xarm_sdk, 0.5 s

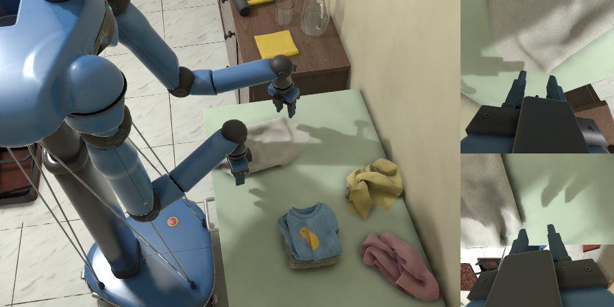R 367 -52 873, 1 0 -100, 18 -98 0, 37. L 569 185 882, 12 4 -99, -71 70 -6, 39. Base. Camera 297 -898 2172, 4 58 -81, 99 -13 -5
right.set_servo_cartesian([367.2, -52.0, 873.3, 179.8, -0.4, 10.5])
right.set_gripper_position(333)
left.set_servo_cartesian([569.0, 184.9, 882.5, -176.6, 6.5, -134.5])
left.set_gripper_position(355)
base.move(0.0, 0.0, 0.0)

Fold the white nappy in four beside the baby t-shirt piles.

right.set_servo_cartesian([374.3, -10.6, 843.6, 179.9, 0.1, 10.5])
left.set_servo_cartesian([631.0, 141.3, 840.4, -179.6, 3.7, -135.8])
base.move(0.1, 0.2, 0.0)
